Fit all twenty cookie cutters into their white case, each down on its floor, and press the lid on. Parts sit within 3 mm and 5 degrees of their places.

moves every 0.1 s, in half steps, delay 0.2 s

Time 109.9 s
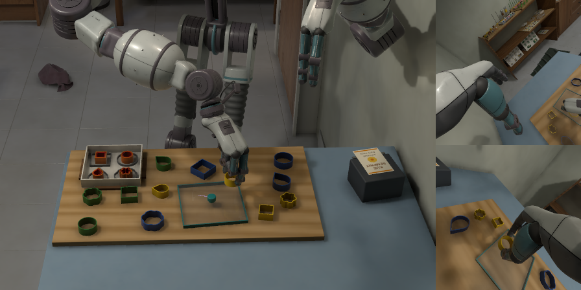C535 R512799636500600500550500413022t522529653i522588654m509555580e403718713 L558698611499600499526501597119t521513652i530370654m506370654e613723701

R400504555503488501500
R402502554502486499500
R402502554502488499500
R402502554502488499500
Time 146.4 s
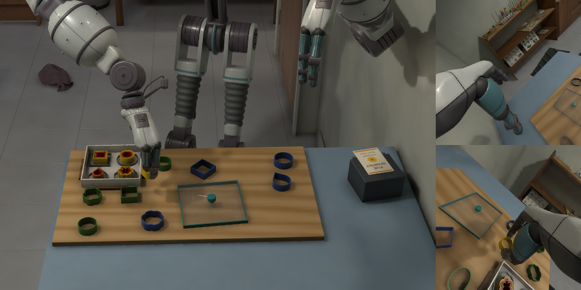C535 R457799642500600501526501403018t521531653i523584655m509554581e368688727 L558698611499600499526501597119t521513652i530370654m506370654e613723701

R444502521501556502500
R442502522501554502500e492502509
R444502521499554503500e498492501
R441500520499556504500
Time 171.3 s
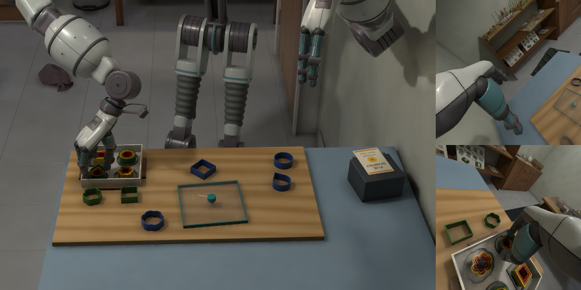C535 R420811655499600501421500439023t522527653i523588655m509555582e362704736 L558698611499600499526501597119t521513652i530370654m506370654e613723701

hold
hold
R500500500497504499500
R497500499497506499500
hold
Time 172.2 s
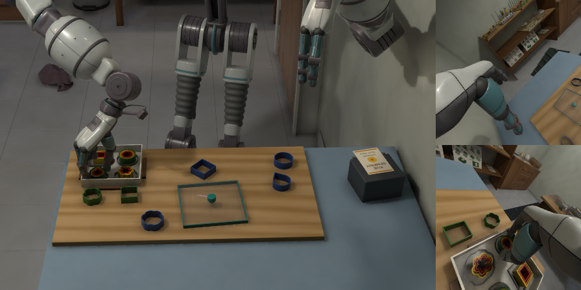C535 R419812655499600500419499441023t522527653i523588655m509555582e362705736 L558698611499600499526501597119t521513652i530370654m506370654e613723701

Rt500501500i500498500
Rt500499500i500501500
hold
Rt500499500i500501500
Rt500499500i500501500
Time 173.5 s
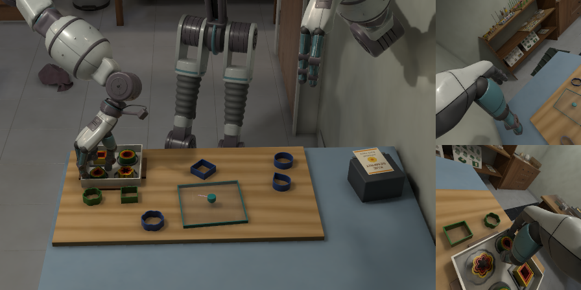C535 R420812655499600500419499441029t521523653i522591655m509554586e362705736 L558698611499600499526501597119t521513652i530370654m506370654e613723701

hold
R498480501t500497500i499505500m500500501
R498462501t500494500i499509499m500500504
R499450496500502500500t500493500i499511499m500500505
R500454494500504500500i500505500
R501460485500510500500i500500501m500500502
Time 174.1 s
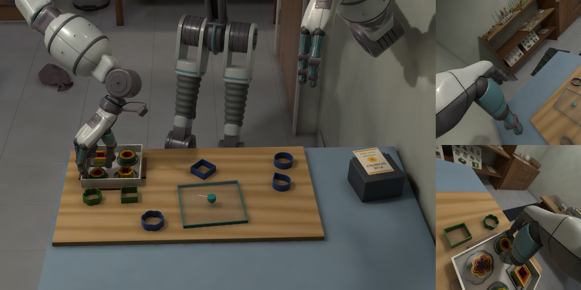C535 R419808655499600499419499441034t521521653i521596655m509554588e361703736 L558698610499600499526501597119t521513652i530370654m506370654e613723701

R500468475500516500500m500500501
R501480464502524499500m500500501
R500492456502530499500
R501500453500532500500
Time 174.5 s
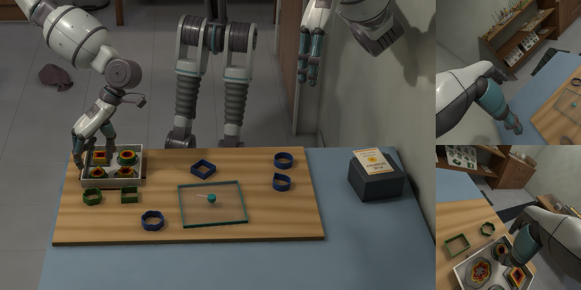C535 R419800652500600499415499447041t521516653i521601655m509554592e362699735 L558698611499600499526501597119t521513652i530370654m506370654e613723701

R499500452501532502500
R499500452501532502500
R499500454500530500500
R500500462500526500500
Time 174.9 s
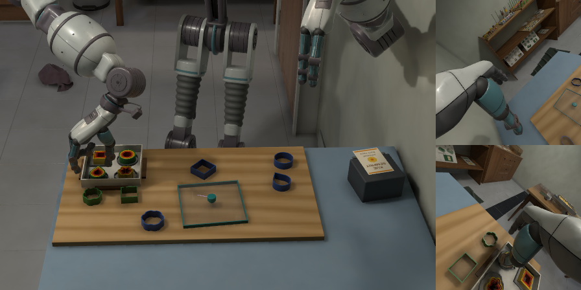C535 R419799643500600500406500467041t521516653i521600655m509554593e370702728 L558698610500600499526501597119t521513652i530370654m506370654e613723701

R500502468500522500500
R499518479500514500500
R500536487500508500500
R500544494
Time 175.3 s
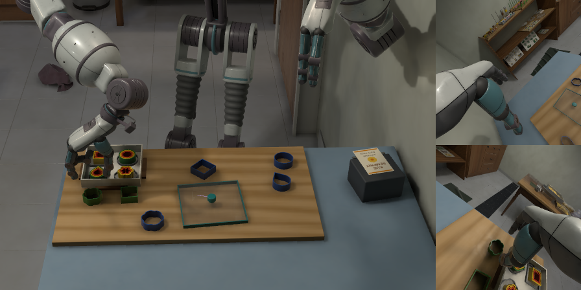C535 R419799635500600501401500486041t521516653i521600655m509554593e379704722 L558698610500600499526501597119t521513652i530370654m506370654e613723701

R501540496498502501500
R499524498
hold
R500500500
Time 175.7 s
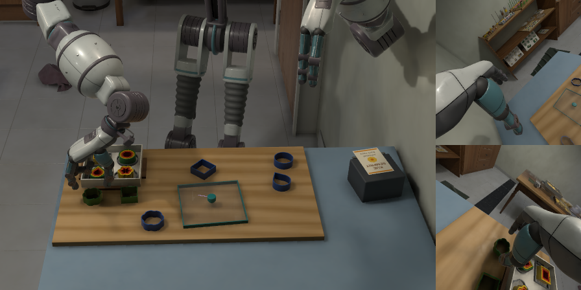C535 R419807633500600501401500490041t521516653i521600655m509554593e383709720 L558698610500600499526501597119t521513652i530370654m506370654e613723701

hold
R501504502
R500512500
R498522501501502502500
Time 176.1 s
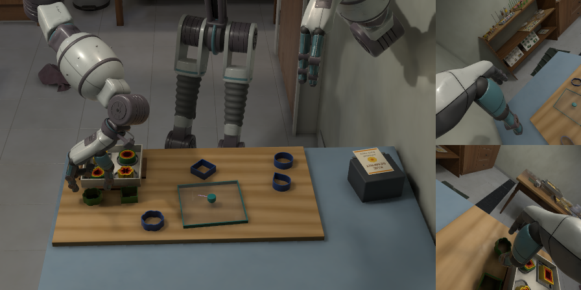C535 R419808633500600500401500490041t521516653i521600655m509554593e383710720 L558698611499600499526501597119t521513652i530370654m506370654e613723701

R498526501
R500522500
R502514499
hold
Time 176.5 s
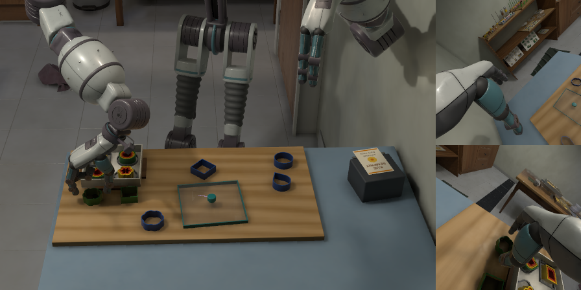C535 R419812633499600501400499491041t521516653i521600655m509554593e385712720 L558698611499600499526501597119t521513652i530370654m506370654e613723701

hold
hold
Rt500503500i501497499
Rt500507500i501493499
Rt500510500i500495500
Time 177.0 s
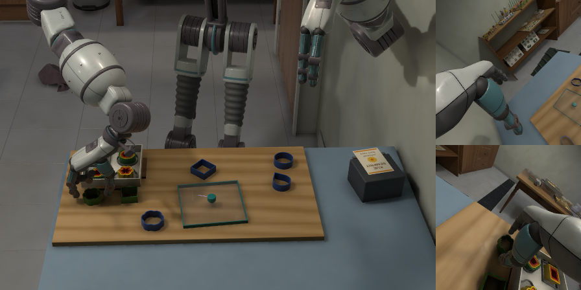C535 R419813633499600500400499491041t521516653i521600655m509554593e385713720 L558698611499600499526501597119t521513652i530370654m506370654e613723701

Rt500504500i500496500
Rt500503500i500496500
Rt500503500i501495500
Rt500501500i500499500
Rt500504499i500496499m500500497
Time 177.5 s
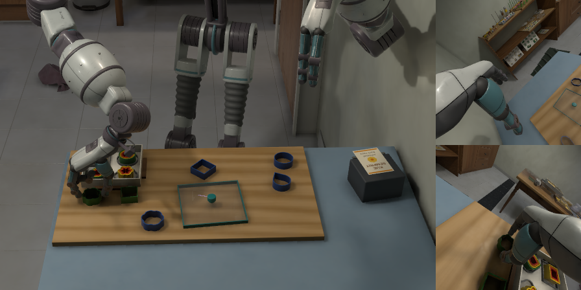C535 R419813633499600500400499491030t521523653i522594654m509554593e385713720 L558698611499600499526501597119t521513652i530370654m506370654e613723701

Rt501505499m500499496
Rt501506499i501494499m500500496
Rm500500496
Rm500500496
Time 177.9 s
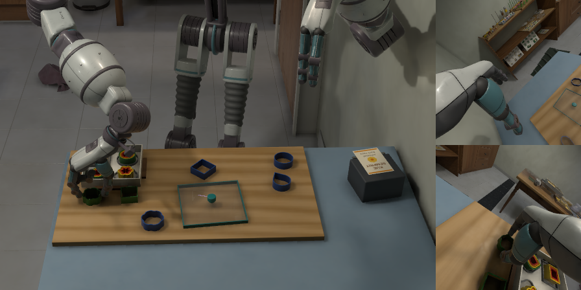C535 R419813633499600500400499491029t521524653i522592654m509554590e385713720 L558698611499600499526501597119t521513652i530370654m506370654e613723701

Ri500495500m500500496
R500490500m500500496
R500470500
R501456502500498500500m500501497
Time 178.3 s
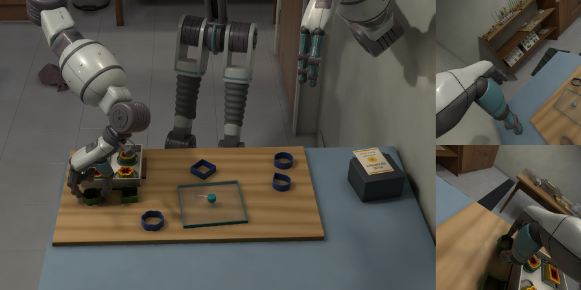C535 R419813633499600500400499491028t522524653i522592654m509554585e385713720 L558698611499600499526501597119t521513652i530370654m506370654e613723701

R501452504500496500500
R508454510500490500500
R515454518500484500500
R522464528500476500500
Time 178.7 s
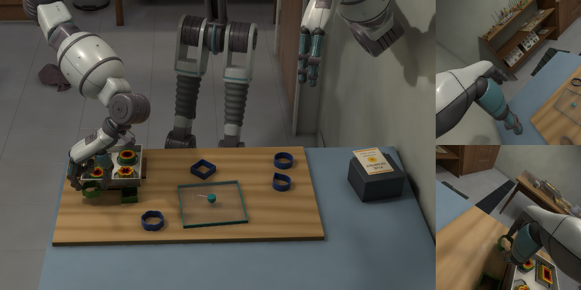C535 R419806633499600500401499489029t522524653i522592655m509555581e383708720 L558698611499600499526501597119t521513652i530370654m506370654e613723701

R529482537500468500500
R533496542502462499500
R536498543502460499500
R536500543502462499500
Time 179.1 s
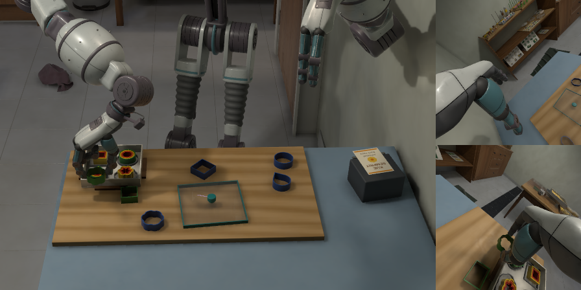C535 R423799639499600500404499473029t522524653i522592655m509555581e376703723 L558698611499600499526501597119t521513652i530370654m506370654e613723701

R536502543502462499500
R534500544502460499500
R536498543499460498500
R532500540499464498500
